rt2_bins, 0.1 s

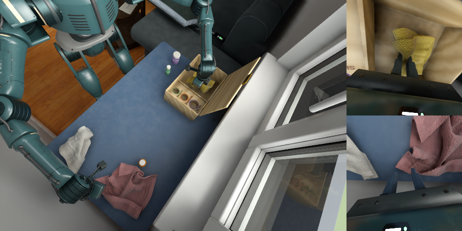R 603 -381 816, 1 0 -100, 89 46 1, 36. L 512 327 795, -6 24 -97, -21 95 25, 12. Base. Camera 693 -198 1576, -15 33 -93, 64 75 17

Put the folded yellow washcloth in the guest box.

0 128 128 128 128 128 128 171 128 125 125 128 128 128 240 128 128 128
